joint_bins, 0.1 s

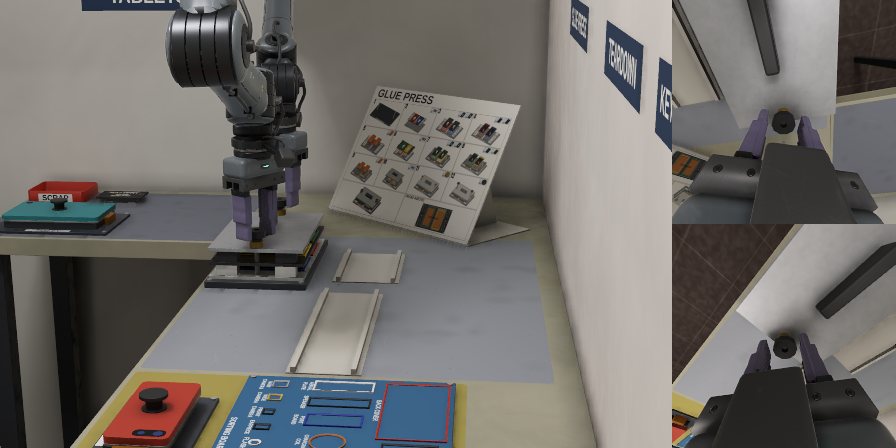R joints 3 31 -91 107 -8 -76 -46, 40 -50 94, 0 0 -100, 58 82 0, 43. L joints -11 48 -78 115 3 -65 -32, 42 168 95, -1 0 -100, -93 37 1, 44. Torso joints 765. Base. Camera 380 -1779 556, -12 96 -25, 99 12 -1

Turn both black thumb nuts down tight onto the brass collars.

134 127 125 127 107 130 108 116 116 125 139 128 138 130 153 118 128 128 128 128
